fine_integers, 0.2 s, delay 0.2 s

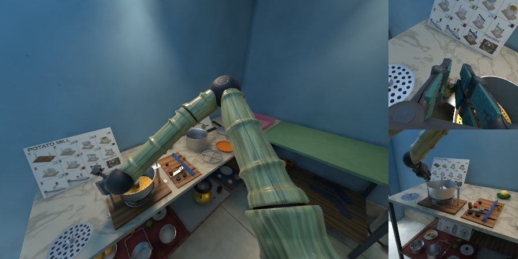R 694 91 191, 73 37 -58, 45 -89 0, 18. Camera 129 -47 674, 77 -46 -44, -51 -86 0
69433,9068,19105,-25409,-6118,-13173,1798

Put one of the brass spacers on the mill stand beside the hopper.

69454,9040,18985,-25443,-6125,-13149,3216
